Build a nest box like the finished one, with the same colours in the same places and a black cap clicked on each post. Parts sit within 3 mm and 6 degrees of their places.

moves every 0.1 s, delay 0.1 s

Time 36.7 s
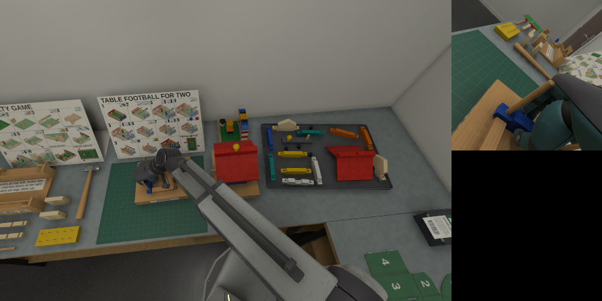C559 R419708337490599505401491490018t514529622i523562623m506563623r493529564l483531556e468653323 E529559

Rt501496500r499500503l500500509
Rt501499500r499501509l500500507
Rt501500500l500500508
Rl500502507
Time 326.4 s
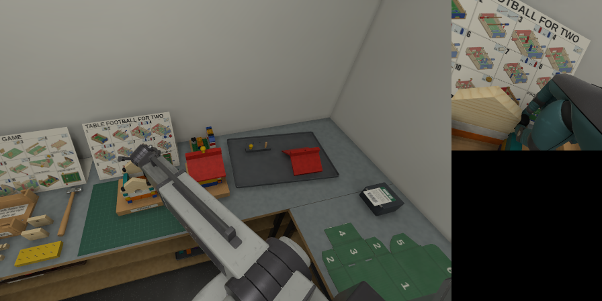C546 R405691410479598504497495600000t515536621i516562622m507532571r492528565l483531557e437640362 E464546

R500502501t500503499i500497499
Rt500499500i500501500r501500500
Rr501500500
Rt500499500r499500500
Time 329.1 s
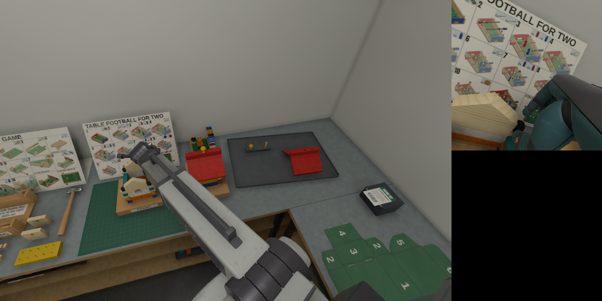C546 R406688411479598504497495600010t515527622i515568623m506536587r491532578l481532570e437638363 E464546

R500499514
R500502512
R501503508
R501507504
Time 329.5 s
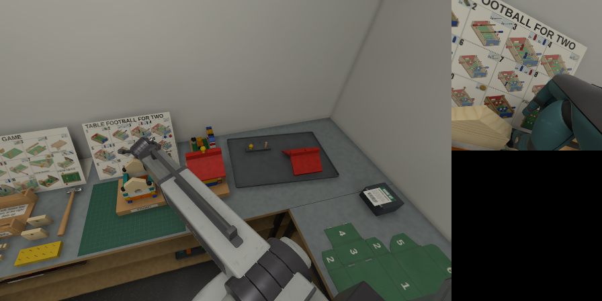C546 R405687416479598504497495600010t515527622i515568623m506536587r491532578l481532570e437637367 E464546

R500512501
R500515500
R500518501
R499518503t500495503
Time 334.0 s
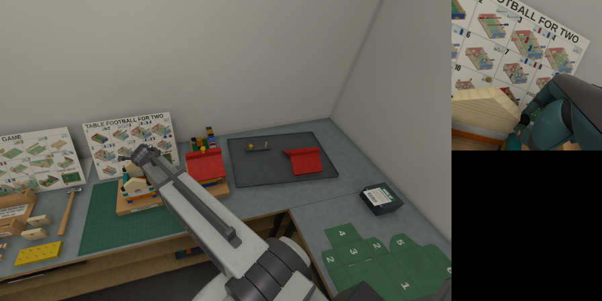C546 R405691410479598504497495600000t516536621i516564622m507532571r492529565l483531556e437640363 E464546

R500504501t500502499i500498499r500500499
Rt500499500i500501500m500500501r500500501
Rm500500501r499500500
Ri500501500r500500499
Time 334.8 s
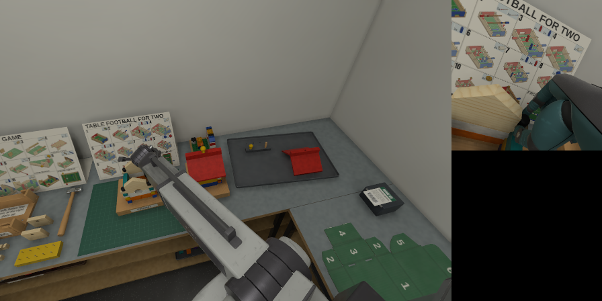C546 R406692410479598504497495600001t515533621i516566623m507532571r492529565l483531556e437641363 E464546

Rt500495500i500501500m500501503r500501504l500500506
Rm499502510r500501506l500499507
Rm499502508l499501507
Rt500498500r499500503l499500504
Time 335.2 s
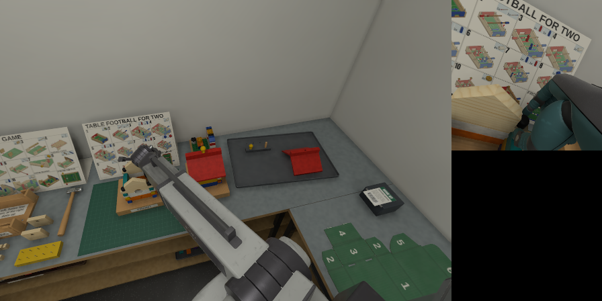C546 R406692410479598504497495600007t515529621i516568623m507533577r492529570l483531562e437641362 E464546

Rm500501503r499501503
Rm500501503l500500505
R500499501m500501503r500501503
R500494501m500501503r500501503l501501504
R501488501m500501503r500501503
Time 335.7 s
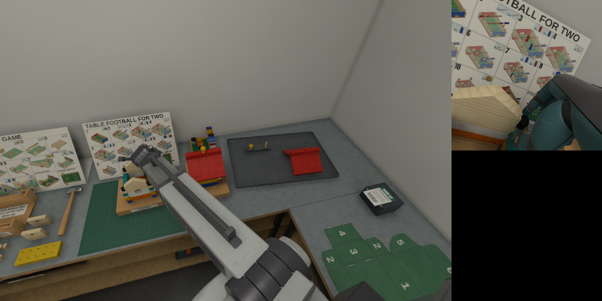C546 R405691410479598504497495600009t515528621i516568623m506535582r491531575l482531567e437641363 E464546

R501488503m500501503l500501502
R500490507m500501503l500501502
R500494511l500501502
R501499513
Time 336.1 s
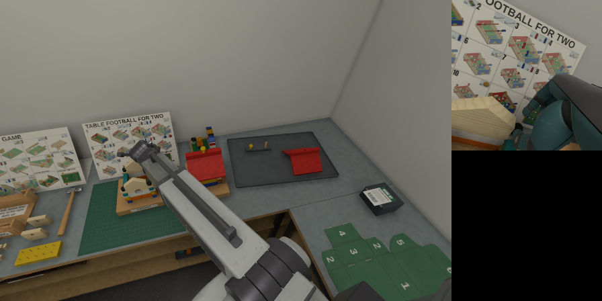C546 R405687412479598504497495600009t515528621i516568623m506536586r491532578l482532569e437637364 E464546

R501502511
R500504508
R500508504
R501513502
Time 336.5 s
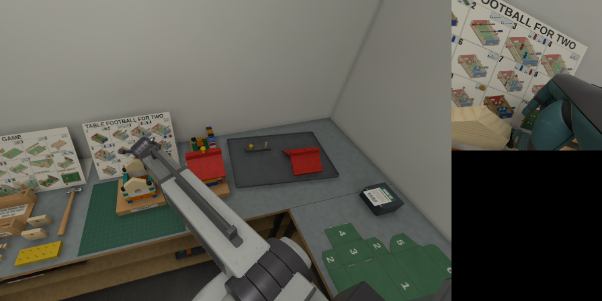C546 R405688416479598504497495600009t515528621i516568623m506536587r491532578l482532570e437637368 E464546

R501516501t500498501
R500518501t498494503
R499515500t496488505
R499509499t495482506
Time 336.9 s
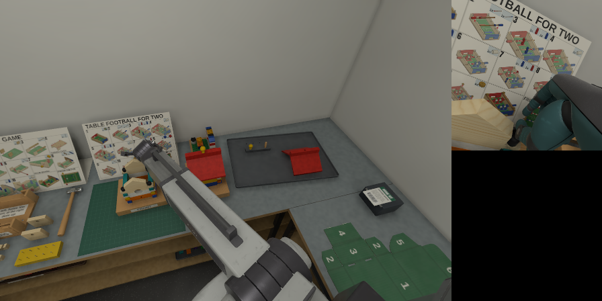C546 R408690417478598504498495600000t519542617i516568623m506536587r491532578l482532570e438639368 E464546

R499501498t494477507
R499494499t494474507
R499489499t494472506
R500487497t495472504
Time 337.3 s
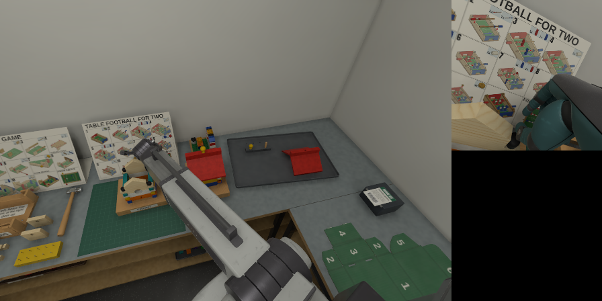C546 R406690417479598504497495600001t515536620i516568623m506536587r491532578l482532570e437639368 E464546

R500491492t496474503
R500496488t498477502
R500501486t499477502
R499506485t500476502
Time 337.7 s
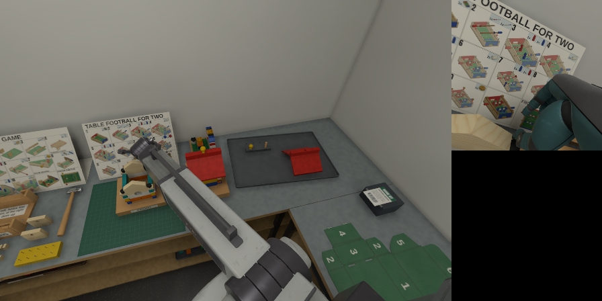C546 R406686414479598505497494600006t512531621i516568623m506536587r491532578l482532570e437636366 E464546

R499511487t501473502
R499514490t502483504i499502500
R498515493t502489505i499498500
R497514494t503490506i500494500
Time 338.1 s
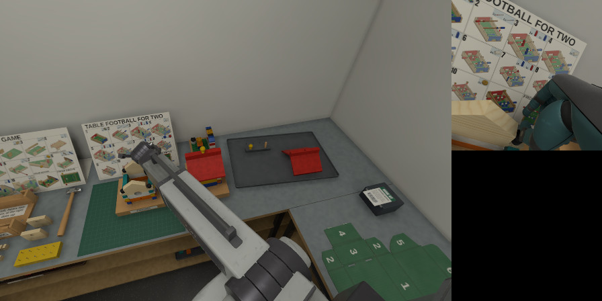C546 R406689411479598505497495600000t513545616i515569623m506537587r491532578l482532570e437638363 E464546

Ri501491499
Rt501486508i500496500
R497505495t501486508i501497500
Rt501487506i501496499m500497500r500499498l501500500
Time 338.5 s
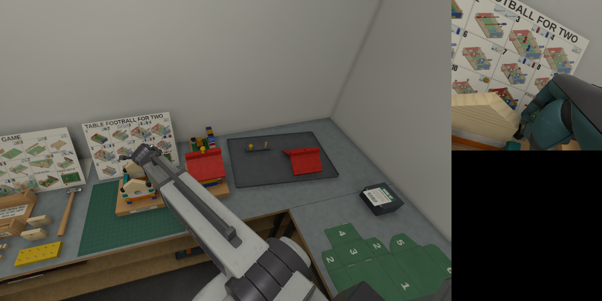C546 R406691411479598505497495600000t515550615i516562622m506539586r491532578l482532570e437640363 E464546

Ri501495499m500497499r500499496l501499497
Rt500487506m500497498l501499496
R498503496m500498498r500499496
R498502496m500498498r500499496l501500497
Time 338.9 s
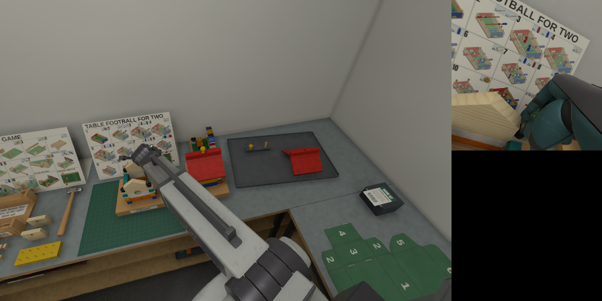C546 R406691411479598505497495600000t516551614i516561622m506539585r491531575l482531567e437640363 E464546

R498501496r500499496
Rr500499496
Rm500498498
R499502497l501500500
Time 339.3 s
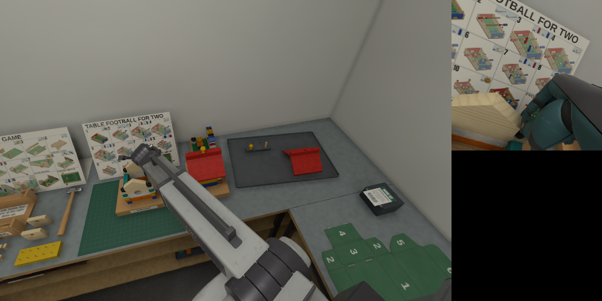C546 R406691411479598505497495600000t516550615i516560622m506539584r492530572l483531564e437640363 E464546

Rm500498498r500500498
hold
Rm500499499
Rt499485506i500499500m500498500r500500501l500500502
Rt499481507i499504501m500498502r500501503l500501505
Rt499478507i499507501m500498503r500500505l500501506
Rt498476508i499507501m500499503r499501503l500501506
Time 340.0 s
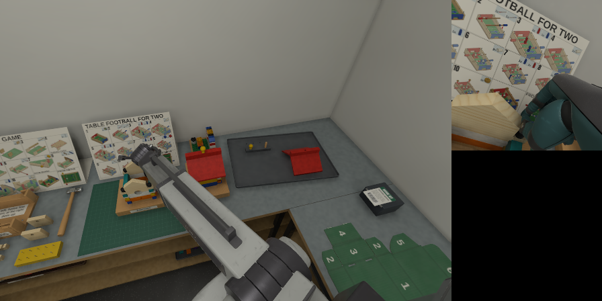C546 R406691411479598505497495600000t517549615i516562622m506537584r492530574l482531566e437640363 E464546

Rt497472508r499501503l500501502
Rt497469508l500501502
Rt497465508
Rt497461508
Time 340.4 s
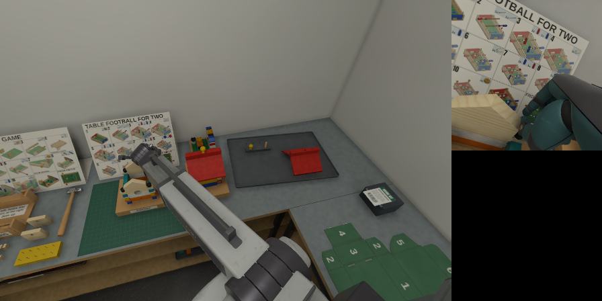C546 R406690411479598505497494600000t517546615i515568623m506537585r491531578l482532570e437640363 E464546

Rt497458508
Rt497455508
Rt497454507
Rt497453506
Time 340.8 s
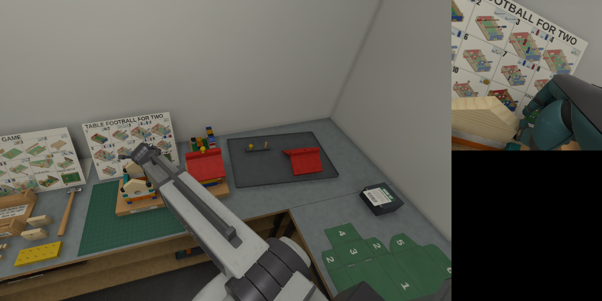C546 R406690411479598505497494600000t517541616i515568623m506537587r491531578l482532570e437639363 E464546

Rt498452505
Rt499454504
Rt499457504
Rt501462503
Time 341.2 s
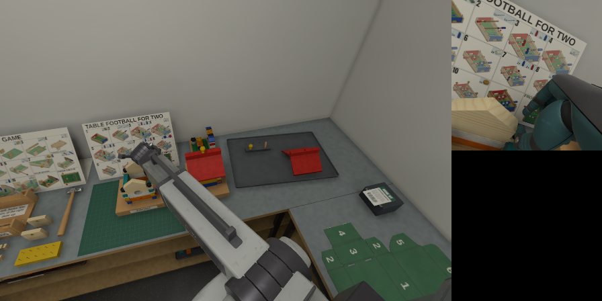C546 R408687411479598505497494600005t516532619i515568623m506537587r491531578l482532570e439637363 E464546

Rt501465503
Rt501489500
Rt499520500
Rt499525500
